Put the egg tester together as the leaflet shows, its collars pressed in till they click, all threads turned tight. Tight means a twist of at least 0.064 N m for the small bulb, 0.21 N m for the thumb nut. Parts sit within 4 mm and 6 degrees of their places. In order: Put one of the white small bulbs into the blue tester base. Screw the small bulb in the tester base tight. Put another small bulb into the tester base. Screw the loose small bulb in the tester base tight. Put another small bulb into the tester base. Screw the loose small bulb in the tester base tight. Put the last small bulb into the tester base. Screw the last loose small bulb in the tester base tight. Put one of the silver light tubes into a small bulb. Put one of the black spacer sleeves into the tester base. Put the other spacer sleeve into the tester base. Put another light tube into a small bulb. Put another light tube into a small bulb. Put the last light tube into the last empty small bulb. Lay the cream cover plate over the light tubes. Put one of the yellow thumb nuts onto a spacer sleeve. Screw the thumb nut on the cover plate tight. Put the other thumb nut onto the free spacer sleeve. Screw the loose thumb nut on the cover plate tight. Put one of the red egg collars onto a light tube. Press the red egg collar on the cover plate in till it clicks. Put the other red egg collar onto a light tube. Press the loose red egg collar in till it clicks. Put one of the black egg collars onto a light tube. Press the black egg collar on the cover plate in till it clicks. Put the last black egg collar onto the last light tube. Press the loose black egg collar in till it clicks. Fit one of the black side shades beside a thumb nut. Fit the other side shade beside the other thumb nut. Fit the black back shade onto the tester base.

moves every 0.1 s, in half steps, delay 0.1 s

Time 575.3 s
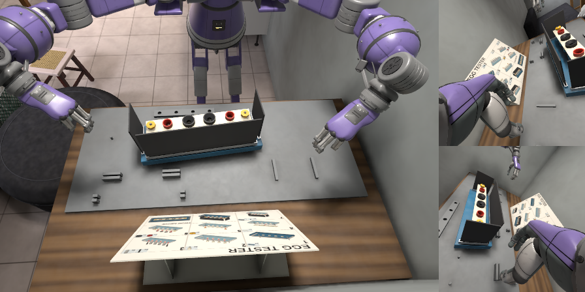C560 R403637343501600500591499458050t515514624i523579625m506580625r490541565e394603420 L574640333500600500581500558047t515484624i524422626m506422626r490460566e598602417

hold
R499500498498500501500
hold
hold
hold
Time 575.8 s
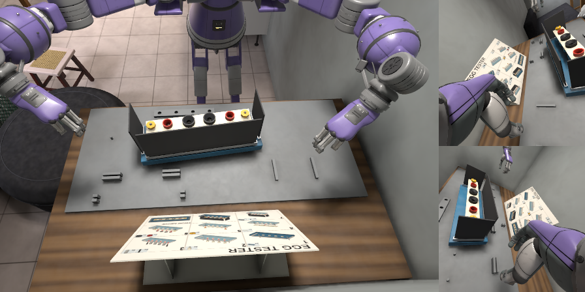C560 R400637342500600500588500452050t515514624i523579625m506580625r490541565e395603419 L574640333500600500581500558047t515484624i524422626m506422626r490460566e598602417

hold
hold
hold
hold
hold
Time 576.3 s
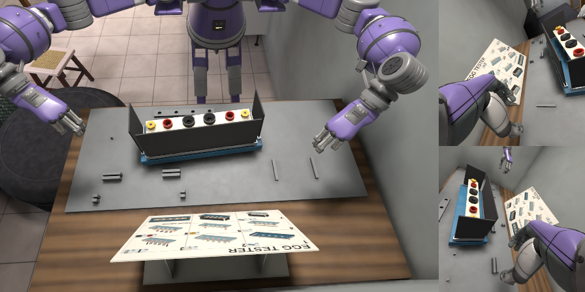C560 R400637342500600500588500452050t515514624i523579625m506580625r490541565e395603419 L574640333500600500581500558047t515484624i524422626m506422626r490460566e598602417

hold
hold
hold
hold
hold
